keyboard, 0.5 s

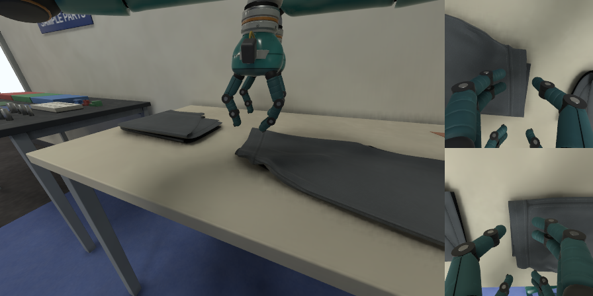R 108 83 426, -1 100 0, 92 1 -39, 40, tips 0 -29 146, 12 28 147, -12 28 146. L 60 85 307, -1 100 0, -92 -1 39, 40, tips 0 29 146, 12 -28 147, -12 -27 147. Base. Head 0 26. Camera 973, 0 44 90, 100 0 0

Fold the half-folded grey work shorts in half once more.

B 3 -1 0.6
